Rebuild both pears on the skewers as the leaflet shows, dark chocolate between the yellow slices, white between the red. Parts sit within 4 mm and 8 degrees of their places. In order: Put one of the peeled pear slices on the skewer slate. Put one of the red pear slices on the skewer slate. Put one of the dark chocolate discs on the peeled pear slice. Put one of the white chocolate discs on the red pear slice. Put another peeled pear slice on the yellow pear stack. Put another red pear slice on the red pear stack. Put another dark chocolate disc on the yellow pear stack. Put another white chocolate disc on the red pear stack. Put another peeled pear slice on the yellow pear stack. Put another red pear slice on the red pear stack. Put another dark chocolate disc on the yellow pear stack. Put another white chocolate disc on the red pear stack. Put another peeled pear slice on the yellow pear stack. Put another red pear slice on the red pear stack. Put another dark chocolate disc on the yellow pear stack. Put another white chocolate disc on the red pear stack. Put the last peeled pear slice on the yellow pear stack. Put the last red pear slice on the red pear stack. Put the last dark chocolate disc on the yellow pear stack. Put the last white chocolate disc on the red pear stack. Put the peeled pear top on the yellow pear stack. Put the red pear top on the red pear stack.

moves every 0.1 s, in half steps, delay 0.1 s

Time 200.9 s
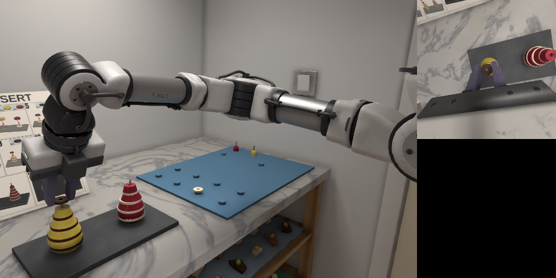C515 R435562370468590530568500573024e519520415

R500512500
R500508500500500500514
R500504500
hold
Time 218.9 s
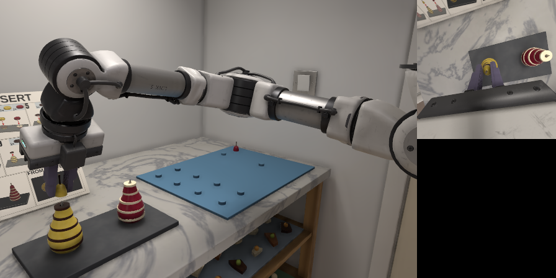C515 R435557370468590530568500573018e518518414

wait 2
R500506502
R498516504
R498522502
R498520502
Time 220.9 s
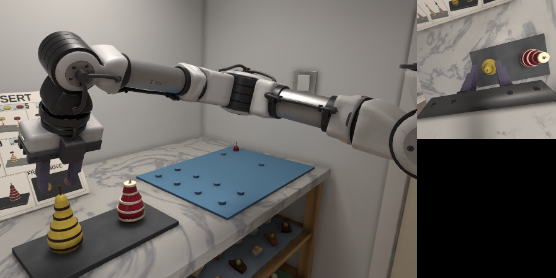C515 R434550371468590530568500573038e519514413

R518436531e529446514
R535458561
R550478584
R556492599
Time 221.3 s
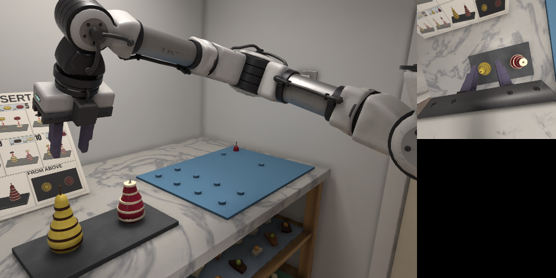C515 R439540379468590530568500573038e524507417

R558500601
R558504599
R558508599
R558510599
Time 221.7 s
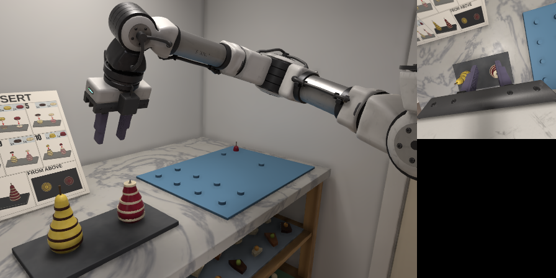C515 R451540399468590530568500573038e541508430

R558512599e587526539
R558512599e586528533
R558514599
R558514601
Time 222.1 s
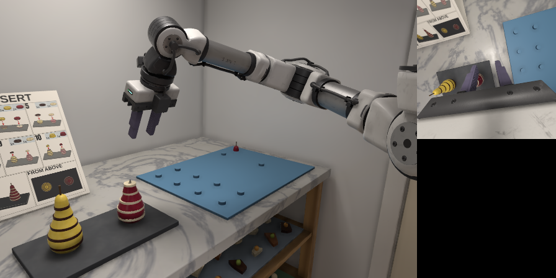C515 R463543420468590530568500573038e559513438

R558516599
R558518599
R559518597
R557520597
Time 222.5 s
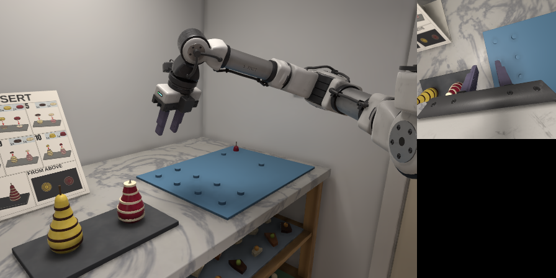C515 R474546440468590530568500573038e576517442

R556520599
R558520599
R558520599
R559522597
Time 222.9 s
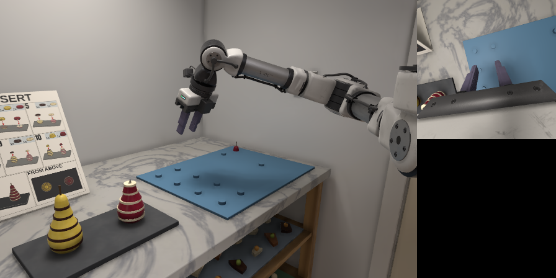C515 R487551463469590529568500573038e593523442

R557524597
R559524597502500502500e541526495
R559524597e533526495
R559524597e529522494
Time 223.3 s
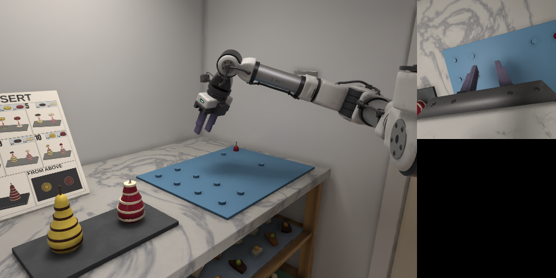C515 R497555481468590530568500573038e600526441

R557524597e518518495
R557526597500502500500
R557528597
R557532595
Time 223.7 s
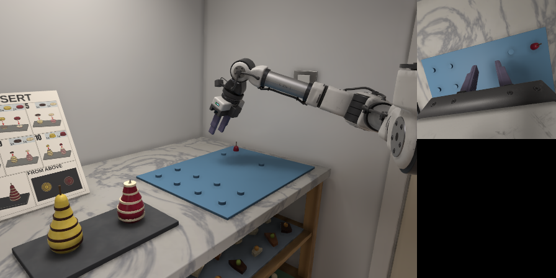C515 R509560501468590530568501573038e604530441

R557530595
R555530595
R553532590
R548532580
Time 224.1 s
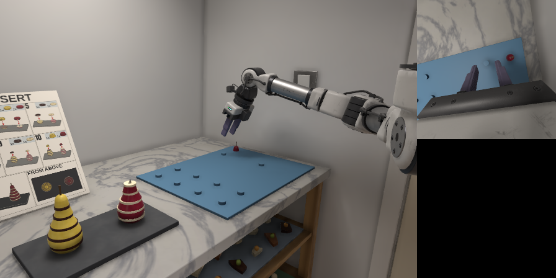C515 R521567523468590529568501573038e601532441

R539532565
R524526546
R514522527
R505512512
